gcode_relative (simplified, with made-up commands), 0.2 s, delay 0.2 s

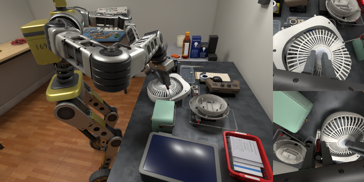R 425 -255 901, 28 0 -96, -36 93 -10, 14. L 456 -140 844, 48 -48 -73, -70 -71 0, 16. Base. Camera 184 -797 1271, 15 81 -57, 97 -24 -8

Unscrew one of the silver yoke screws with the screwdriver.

T1 G91 G1 X-0.1 Y-1.2 Z0.5 A6.7 B1.8 C-24.3 S0.5
